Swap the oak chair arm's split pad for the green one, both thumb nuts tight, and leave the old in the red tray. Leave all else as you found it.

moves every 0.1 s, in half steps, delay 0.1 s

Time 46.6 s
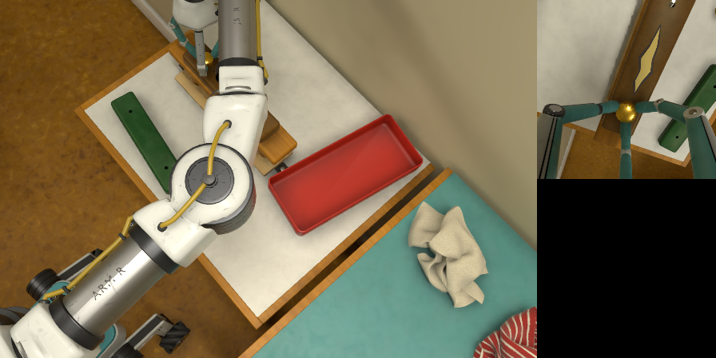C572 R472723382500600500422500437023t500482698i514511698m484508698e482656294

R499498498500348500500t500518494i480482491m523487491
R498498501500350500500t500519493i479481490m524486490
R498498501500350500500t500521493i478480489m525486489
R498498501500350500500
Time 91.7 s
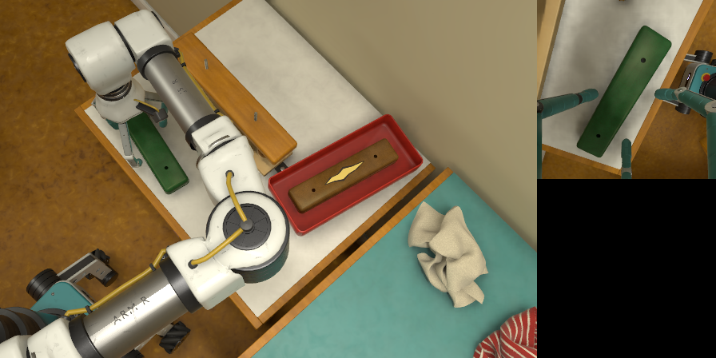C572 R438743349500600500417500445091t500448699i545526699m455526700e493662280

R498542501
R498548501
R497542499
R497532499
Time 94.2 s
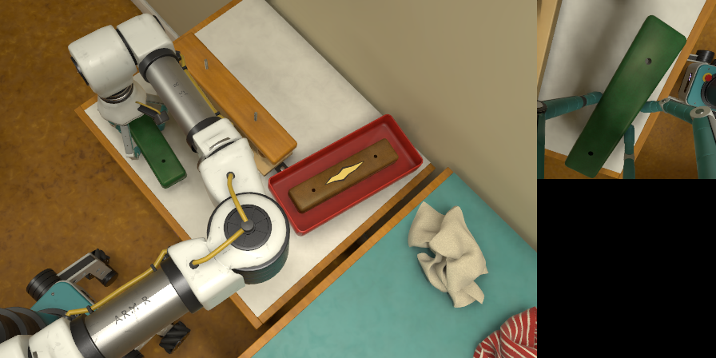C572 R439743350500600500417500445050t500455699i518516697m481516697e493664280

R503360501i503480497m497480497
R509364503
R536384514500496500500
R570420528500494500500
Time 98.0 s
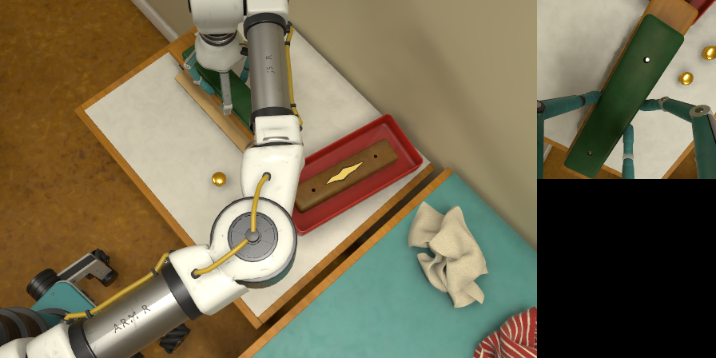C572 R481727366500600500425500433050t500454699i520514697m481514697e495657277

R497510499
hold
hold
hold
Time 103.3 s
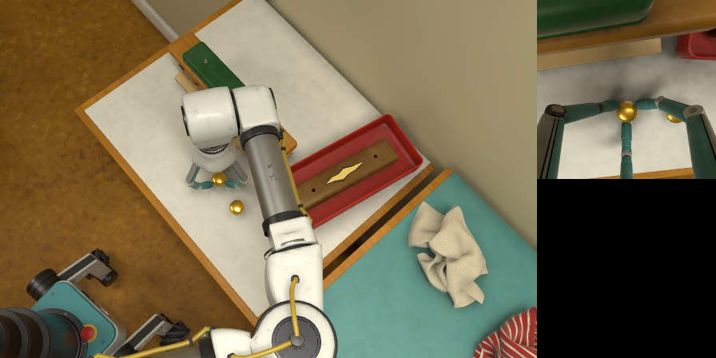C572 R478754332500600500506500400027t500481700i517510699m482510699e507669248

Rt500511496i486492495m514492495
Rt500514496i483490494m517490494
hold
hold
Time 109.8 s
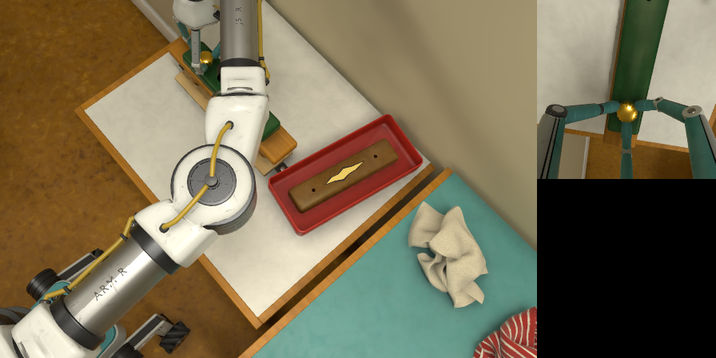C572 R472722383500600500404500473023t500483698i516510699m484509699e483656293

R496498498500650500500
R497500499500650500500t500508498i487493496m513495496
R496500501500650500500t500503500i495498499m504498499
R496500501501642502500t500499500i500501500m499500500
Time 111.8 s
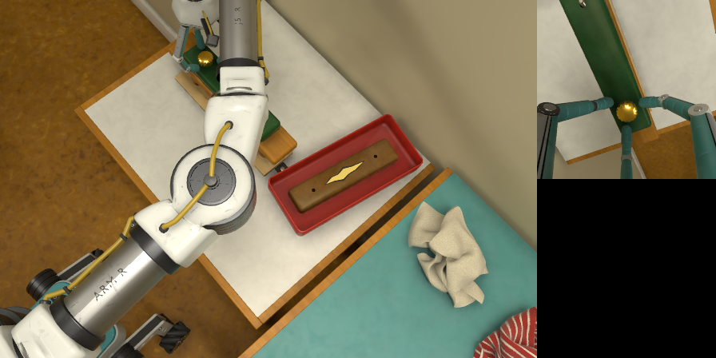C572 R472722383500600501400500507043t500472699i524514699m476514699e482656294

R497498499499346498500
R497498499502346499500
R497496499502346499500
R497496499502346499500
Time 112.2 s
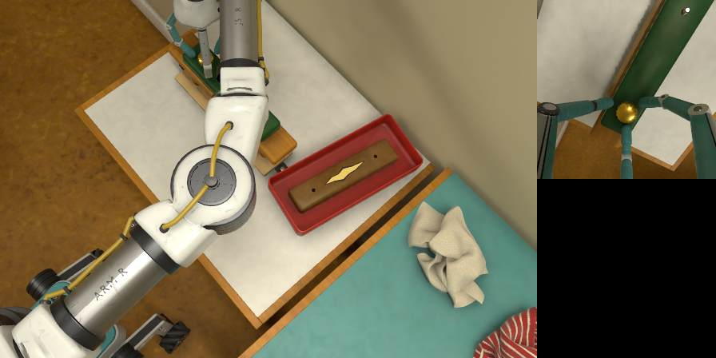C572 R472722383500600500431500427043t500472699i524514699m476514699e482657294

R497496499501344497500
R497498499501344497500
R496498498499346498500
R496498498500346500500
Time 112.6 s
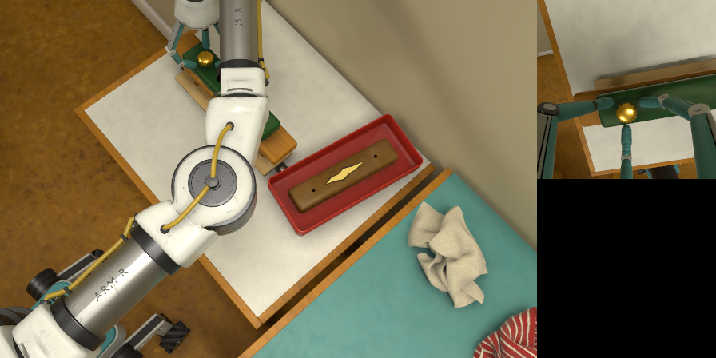C572 R472722383500600501513501401043t500472699i524514699m476514699e482657294

R497498499500346500500
R497498499500346500500
R497496499500346500500
R497496499502346499500
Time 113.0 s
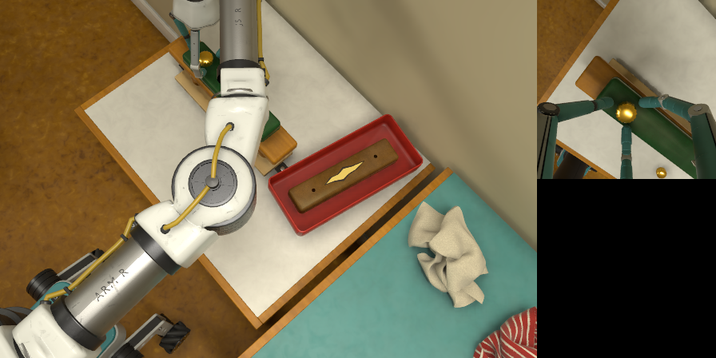C572 R472722382500600500585500447043t500472699i524514699m476514699e482657294

R497498499502346499500
R497498499502346499500
R497498499499346498500
R497498499499346498500t500505500i495497500m504498500
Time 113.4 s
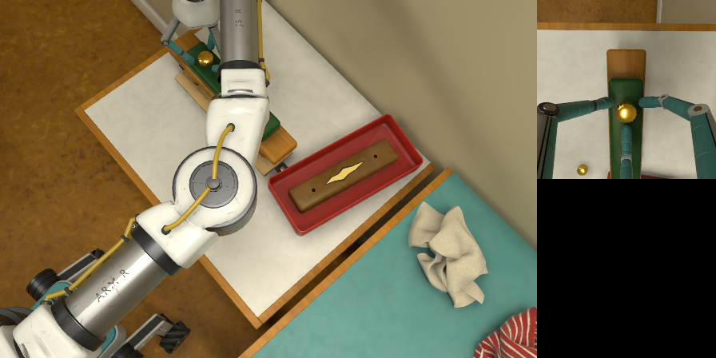C572 R472722383500600501595500531043t500472699i524514699m476514699e483657293

R497498499499346498500t500511500i491495500m509495500
R497498499500372500500t500501500i499499500m501499500
R496498498500418500500t500505499i493496498m507496498
Rt500511497i487492496m513492496
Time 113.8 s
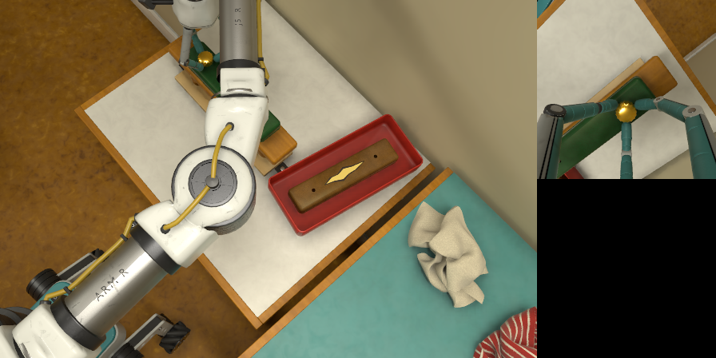C572 R472722383500600500539500592029t500479699i518510699m482511699e482657294

Rt500515496i482490494m518490494
hold
Ri484490494
R497496499500508500500
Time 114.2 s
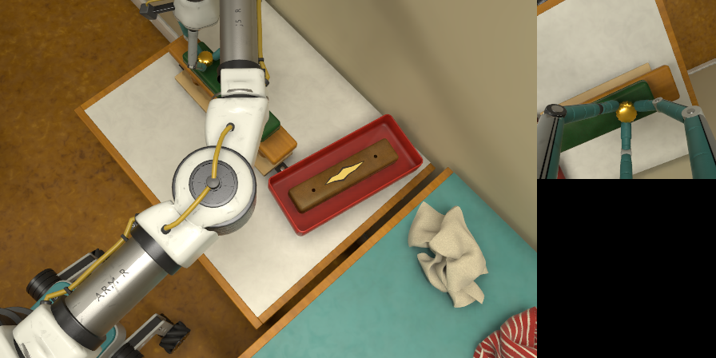C572 R472722382500600500523500597023t500482698i515509699m484509698e483658294

R497496499500548500500
R497496499500596500500
R497498499500632500500
R497498499500648500500
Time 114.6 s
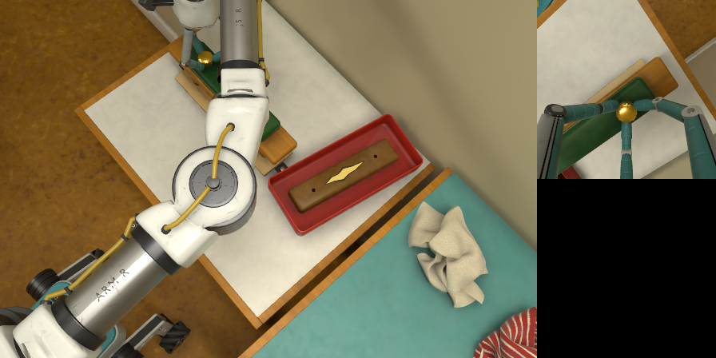C572 R472722382500600500553500585023t500482698i516509699m484509698e483658294

R497498499500652500500
R497498499500654500500
R497498499500654500500
R497496499500656500500
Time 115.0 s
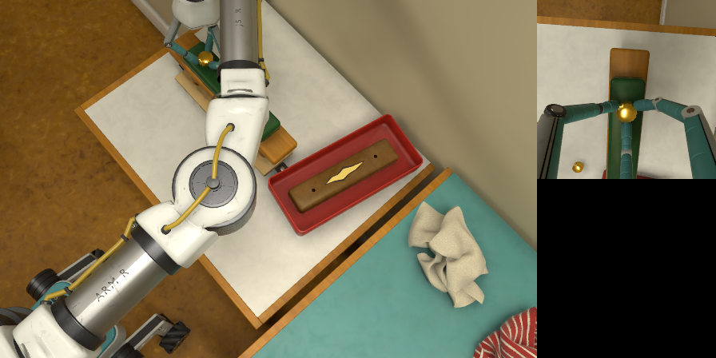C572 R472722382500600500599500515023t500482698i516509699m484509698e483658294

R497496499500656500500e498494501
R497498499500656500500
R497498499500654500500
R497498499500654500500
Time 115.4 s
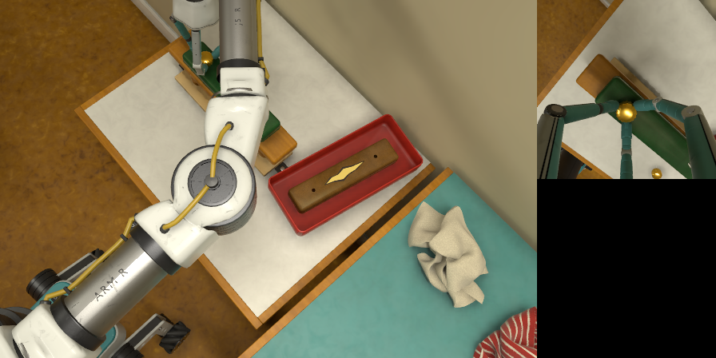C572 R472722382500600500574500433023t500482698i516509699m484509698e483657294

R497496499500654500500
R497496499500654500500
R497498499500654500500
R497498499500654500500
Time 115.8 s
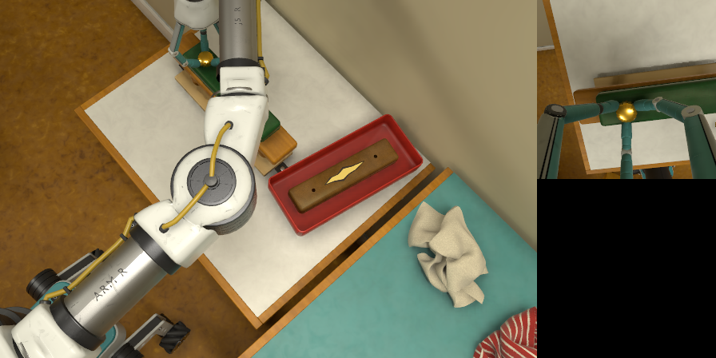C572 R472722382500600500496500400023t500482698i516509699m484509698e482656294

R497498499500656500500
R497498499500656500500
R497496499500656500500
R497496499500654500500
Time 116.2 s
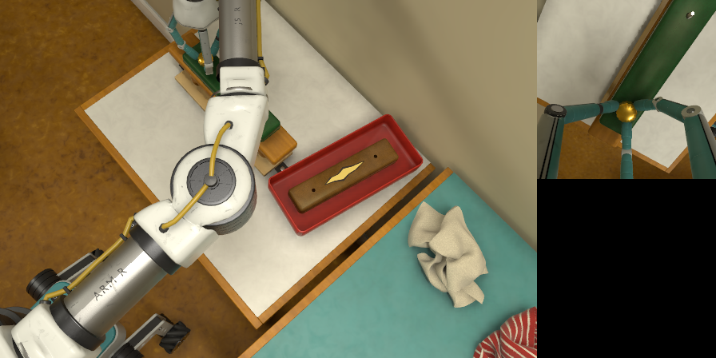C572 R472722382500600500420500440023t500482698i516509699m484509698e482656294

R497498499500654500500
R497498499501654502500t500511497i483491494m516493495
R497498499501654502500
R497498499500654500500t500508497i487494495m512494496
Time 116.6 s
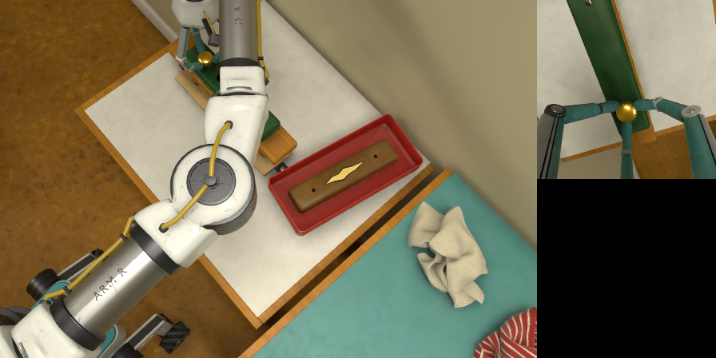C572 R472722383500600501403500523023t500482699i516509699m485510698e482656294

R497498499500656500500t500503499i495498499m503498499
R497496499500648500500t500499500i500501500m499500500
R497496499500606500500t500499500i501501500m498500500
R497498499500558500500t500498500i501501500m498500500
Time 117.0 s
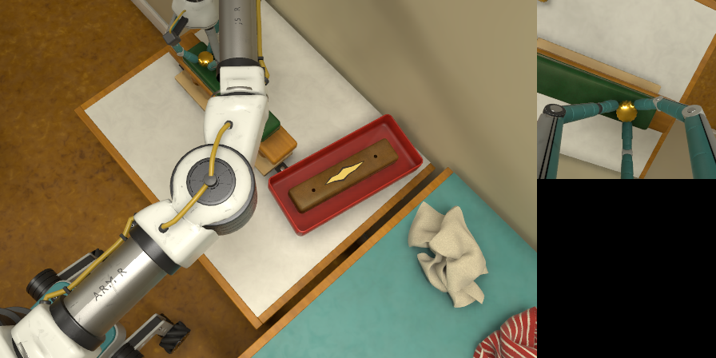C572 R472722382500600501454500589026t500480699i518509699m484510699e483656293

Rt500498500i501501500m498501500
Rt500495500i505503500m495503500
Rt500495500i505504500m495503500
Rt500496501m496502501
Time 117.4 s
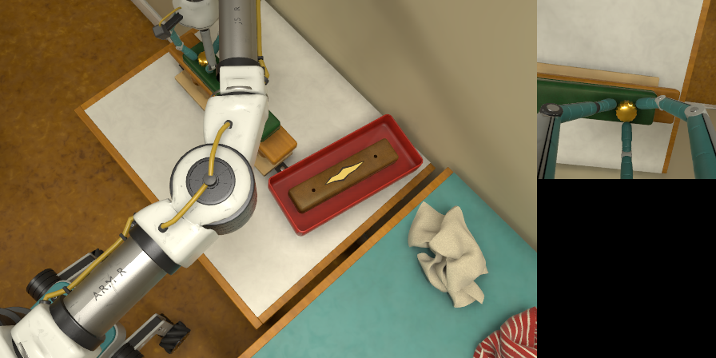C572 R472722383500600500469500595035t500476699i521512699m480512699e482656294

Rm497501501
R496498498500474500500
R496498498500428500500t500499500
R496498498500384500500
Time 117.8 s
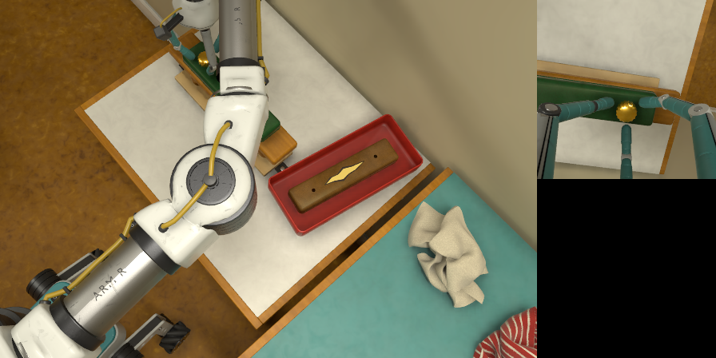C572 R472722382500600500462500592042t500473700i524514699m476514700e482656294

R497496499500358500500
R497496499500350500500
R497496499502346499500
R497498499501346497500
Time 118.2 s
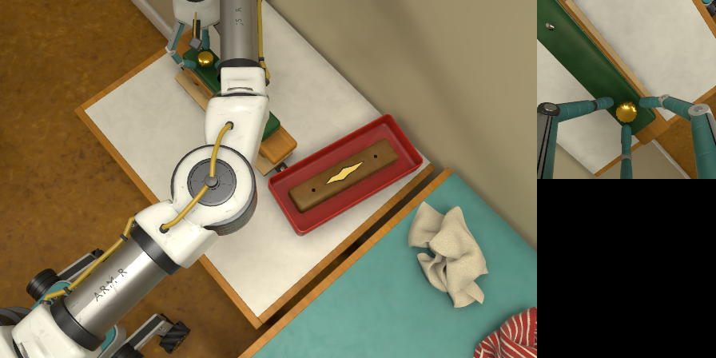C572 R472722382499600500408499539042t500472700i524514699m476514700e483656293

R497498499501346497500
R497498499499346498500
R497498499500346500500
R497498499500346500500
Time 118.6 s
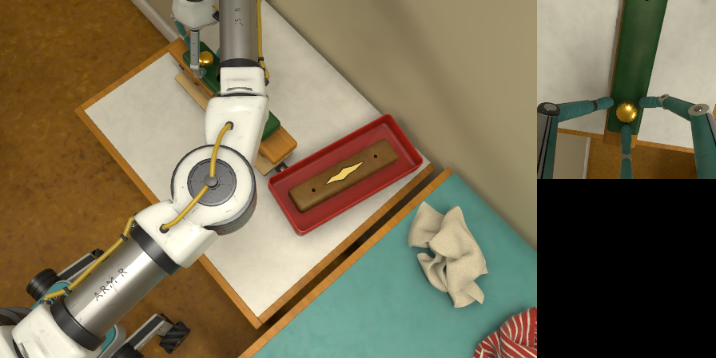C572 R472722382500600500411500454042t500472700i524514699m476514700e483656294

R497498499502346499500
R497498499502346499500
R496498498502344499500
R496498498502344499500
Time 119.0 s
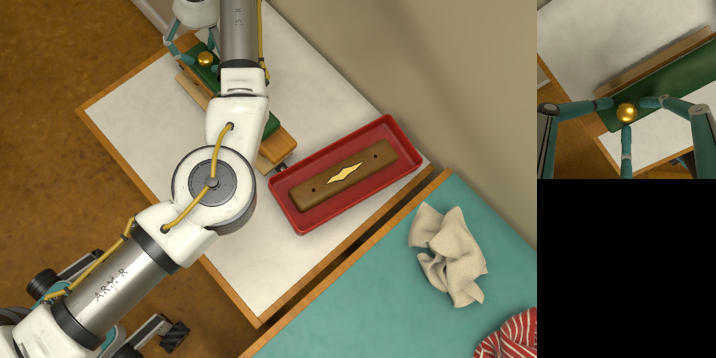C572 R472722383500600500479500402042t500472700i524514699m476514700e483657294

R496496498501346497500
R497496499501346497500
R497496499499346498500
R497498499500346500500
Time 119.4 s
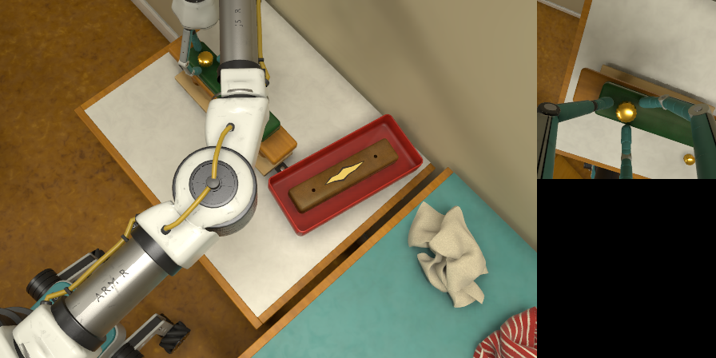C572 R472722382500600501562500422042t500472700i524514699m476514700e483657293

R497498499500346500500
R497498499500346500500
R497498499502346499500
R497498499502346499500
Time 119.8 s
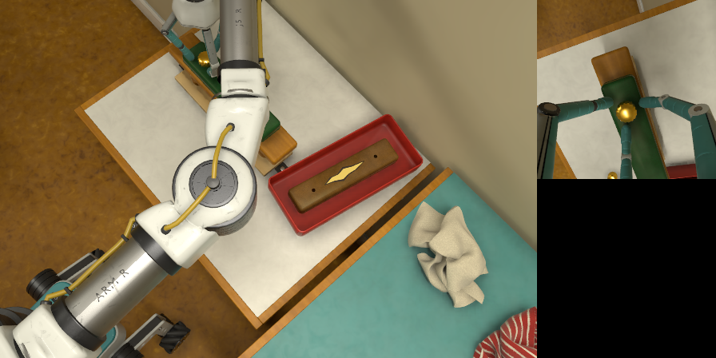C572 R472722382500600500600500498042t500472700i524514699m476514700e483657294

R497498499501346497500
R497498499499346498500t500506500i496497500m505497500
R496498498499344498500t500511500i491495500m510495500
R497498499499372498500t500503499i496498499m505498499
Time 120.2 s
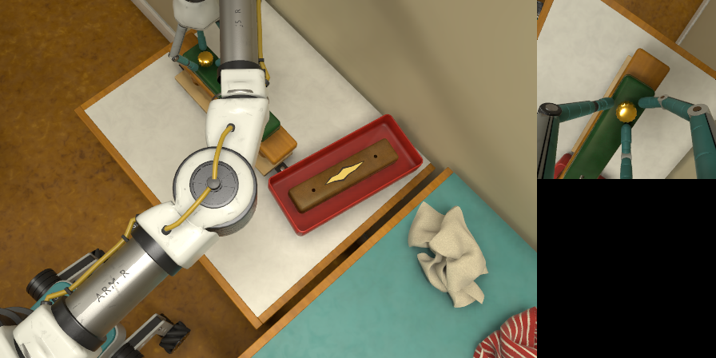C572 R472722382500600501565500576036t500476700i521512699m479512700e483657293

R499498498500418500500t500508498i490494497m510494497
R497498499t500500501i497498500m501500500
Rt500502500i497498500m504498500
Rt500507498i491494497m511495497
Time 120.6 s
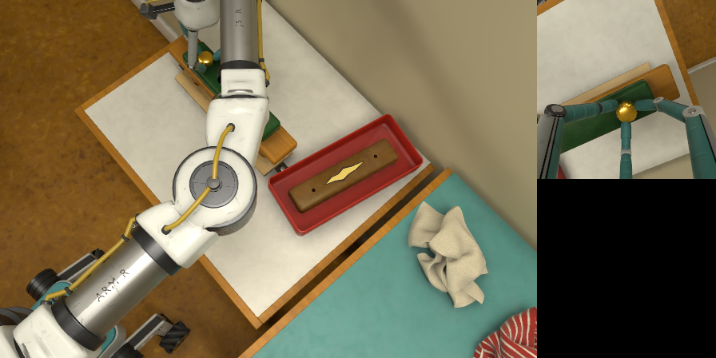C572 R472722382500600500524500597026t500480700i516510699m483509699e483658294

Rt500513495i485490494m518491493
R497498499500508500500i485490494
R496498498500548500500m517492494
R497496499500596500500
R496496501500632500500i484491494m516492494
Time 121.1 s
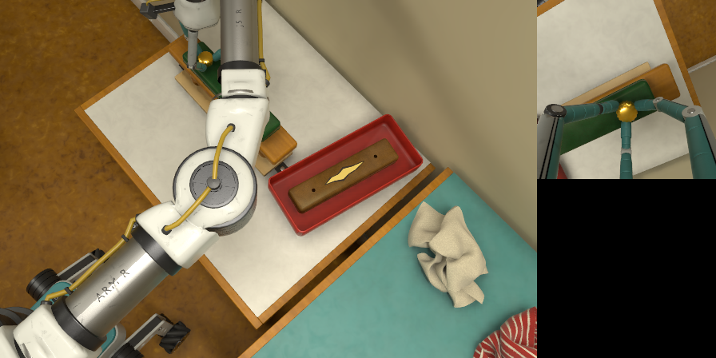C572 R472722382500600500530500595023t500482698i516509699m485508699e483658293

R496496501500648500500
R496498501500652500500
R496498501500654500500
R497498499500654500500
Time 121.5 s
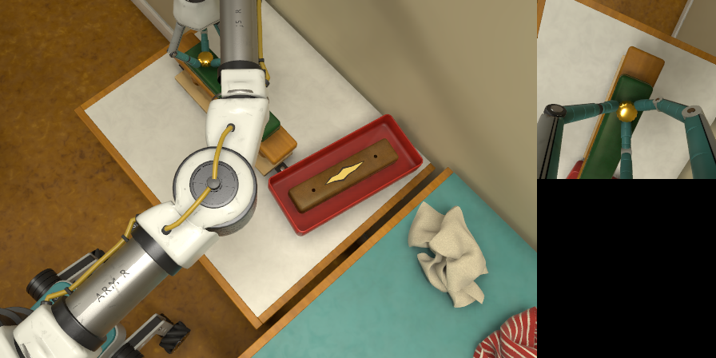C572 R472722382500600500589500546023t500482698i516509699m485508699e483658294

R497496499500656500500
R497496499500656500500
R497496499500656500500e498494501
R497498499500654500500
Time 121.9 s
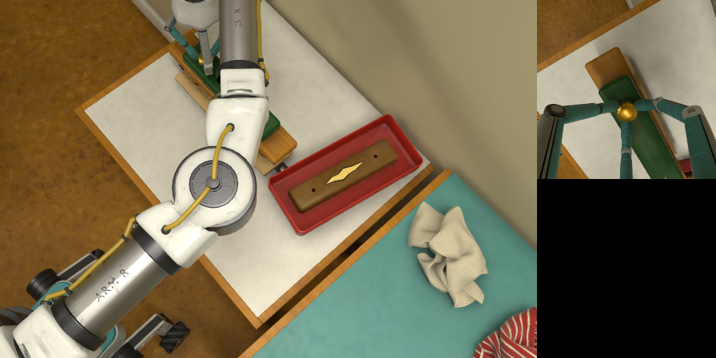C572 R472722382500600500592500461023t500482698i516509699m485508699e483658294

R497498499500654500500
R497498499501654502500
R499498498501654502500
R499498498500654500500
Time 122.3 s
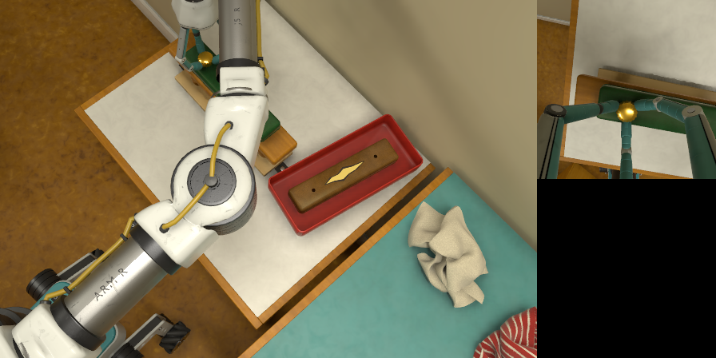C572 R471722382500600500529500404023t500482698i516509699m485508699e483657294

R499498498500654500500
R499496498500656500500
R499496498500656500500
R499496498500656500500t500511497i484492494m517493494
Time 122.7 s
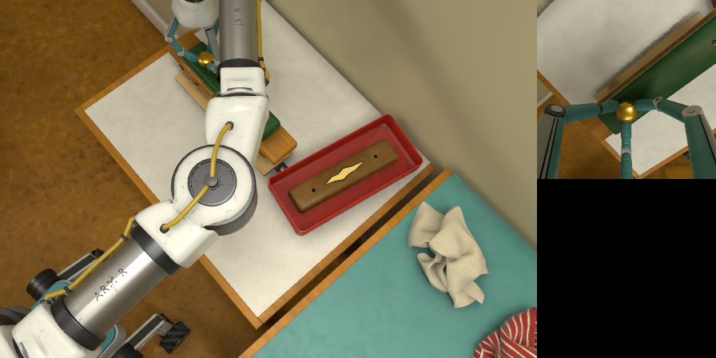C572 R472722382500600501444500417023t500482698i516509699m485508699e483656293

R499498498498654501500
R498498497500654500500
R496498498500654500500
R496496498500654500500
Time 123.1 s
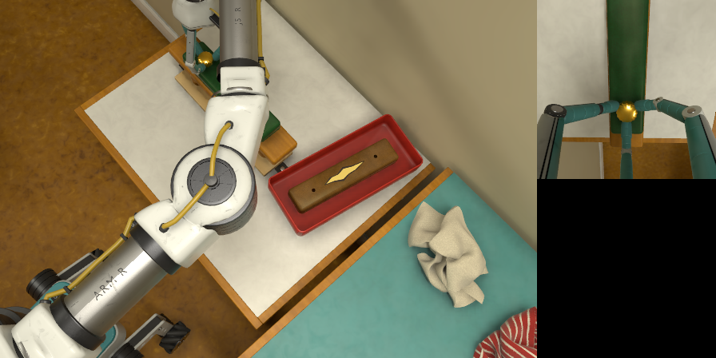C572 R472722383500600500400500490023t500482698i516510699m485509699e483656293

R496496498501654502500t500508498i488493496m513495496
R496496498501654502500t500503499i496498499m504498499
R496498498501646502500t500499500i500501500m499500500
R496498498498606501500t500499500i501501500m499500500
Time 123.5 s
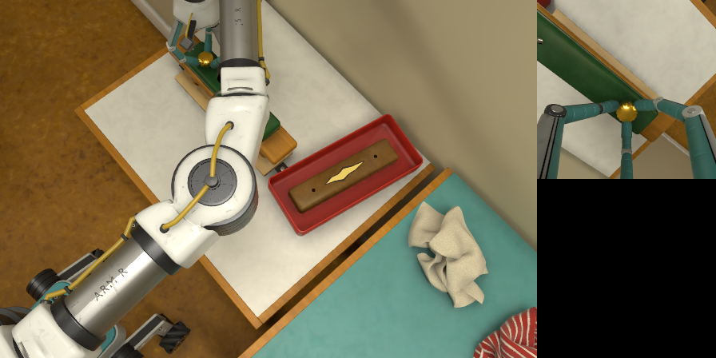C572 R472722382500600501429500570024t500482698i516510699m485509699e483656293

R494498499498560501500t500498500i501501500m499501500
Rt500498500i501501500m498501500
R497498499t500494500i504503500m494503500
Ri505503500m494503500
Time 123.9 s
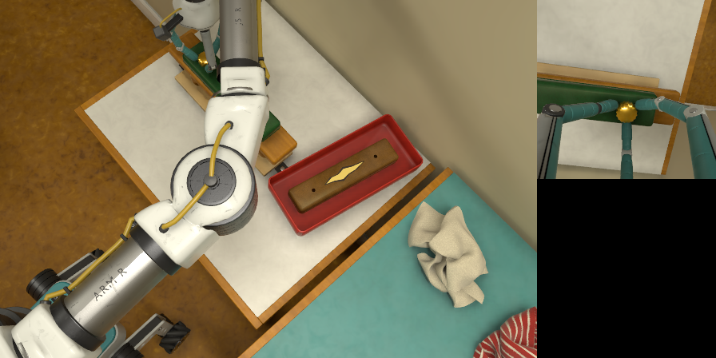C572 R472722382500600500468500595029t500479699i518511699m482511699e483656293

Rt500496501i504502500
Rt500498501i502501500m498501500
R497498499502472499500i501500500
R497498499502426499500t500499500i501500500
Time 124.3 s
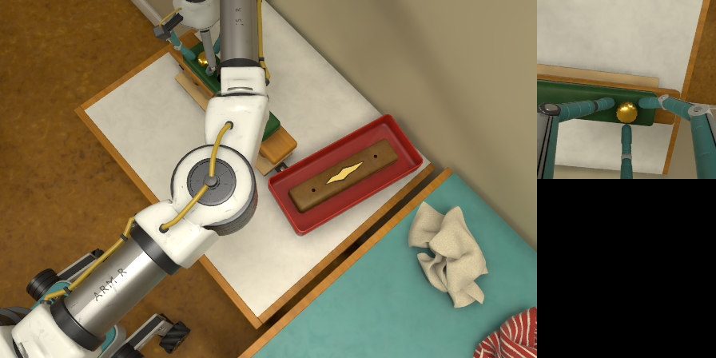C572 R472722382500600500469500595041t500473699i523514699m476514699e483656293

R497498499502384499500
R497498499499358498500
R497498499499350498500
R496496501499346498500
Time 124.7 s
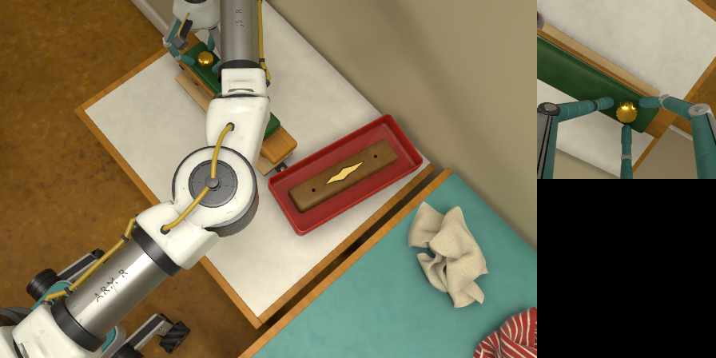C572 R472722382500600501425499566043t500472699i524514699m476514699e483656293

R497496499502346499500
R497498499502346499500
R497498499502346499500
R497498499499346498500
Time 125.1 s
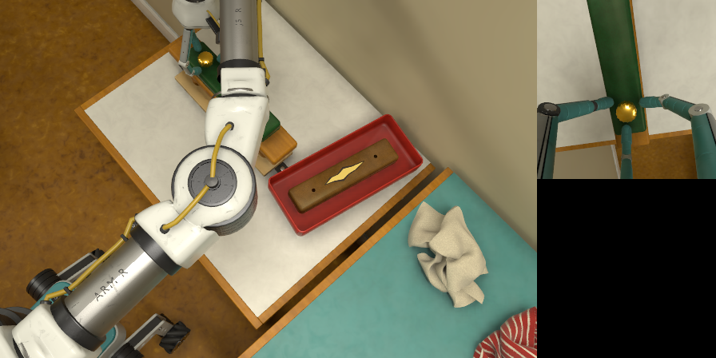C572 R472722382500600501401500485043t500472699i524514699m476514699e483657293

R497498499499346498500
R497498499501346497500
R497498499502346499500
R497496499502346499500
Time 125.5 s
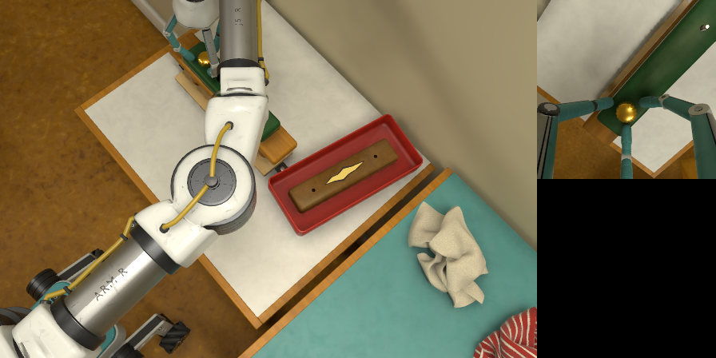C572 R472722382500600500449500414043t500472699i524514699m476514699e482657294

R497496499500346500500
R497496499500346500500
R497498499500344500500
R497498499502344499500
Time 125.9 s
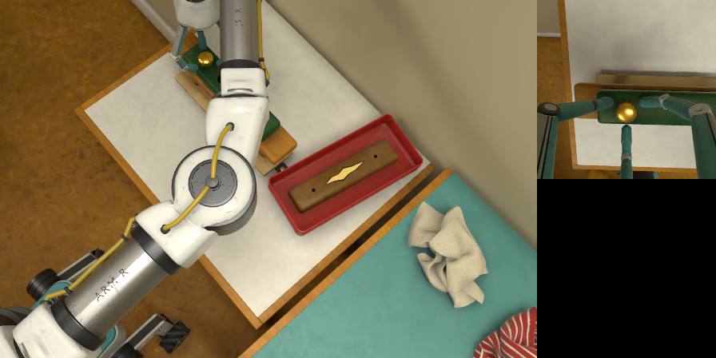C572 R472722382500600500533500406043t500472699i524514699m476514699e483657294

R497498499502346499500
R497498499501346497500
R497498499501346497500
R497498499499346498500
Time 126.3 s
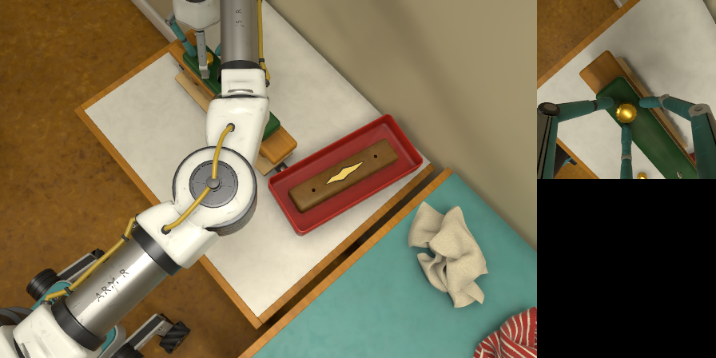C572 R472722382500600501594500466043t500472699i524514699m476514699e483657293

R497498499500346500500
R497498499500346500500
R497498499500346500500t500506500i496497500m505497500
R497496499499346498500t500511500i491495500m510494500
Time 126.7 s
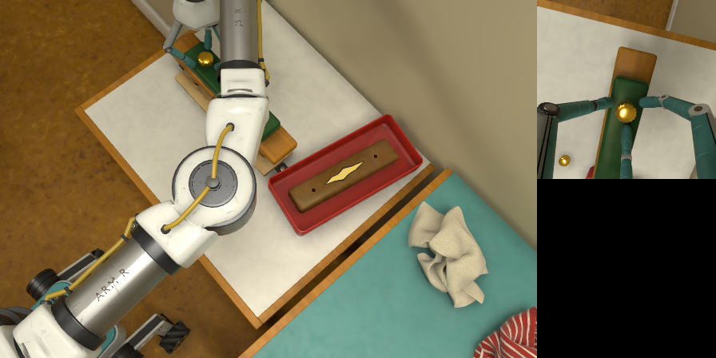C572 R472722383500600501586500551043t500472699i524514699m476514699e483658294

R497498499499372498500t500503499i497498499m504498499
R497498499500418500500t500507498i490495497m510494497
Rt500512496i486492495m514492495
hold
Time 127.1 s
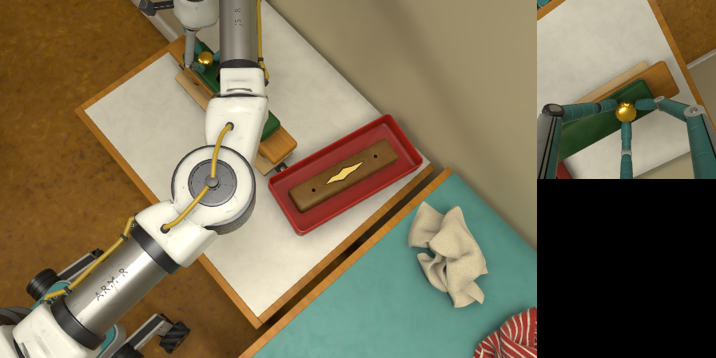C572 R472722383500600500529500596027t500479699i517510698m484509698e482658294

Ri488492496
Rm513494496
R497498499502508499500t500511497i487491496m514494495
R497498499500548500500
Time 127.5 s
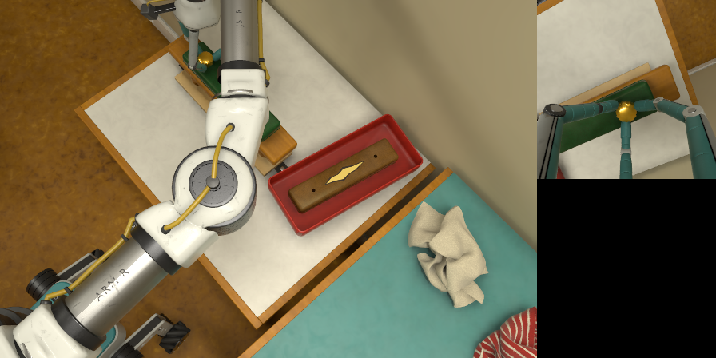C572 R472722382499600500524500597024t500481698i516509698m485508698e483658294

R497498499500596500500m515493495
R497498499500632500500t500512497i485492495
R497498499500648500500t500508498i489497497m508493497
R497498499500652500500i488498497
